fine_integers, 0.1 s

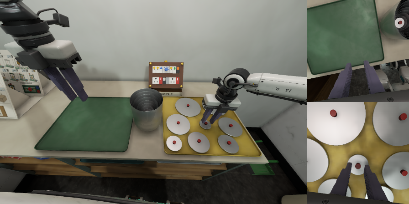R 482 -248 47, 0 0 -100, 0 -100 0, 32. L 380 290 268, 0 0 -100, 0 -100 0, 32. Base. Head 6 46. Camera 150 8 506, 69 7 -72, 10 -100 0
48158,-24826,4743,-31407,-39,-39,3221,38009,28968,26836,-31414,-69,-61,3156,0,0,0,984,8035

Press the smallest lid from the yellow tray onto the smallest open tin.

48182,-24770,4767,-31431,-37,-50,3221,38012,28985,26814,-31410,-67,-62,3156,0,-6,-3,1001,8035
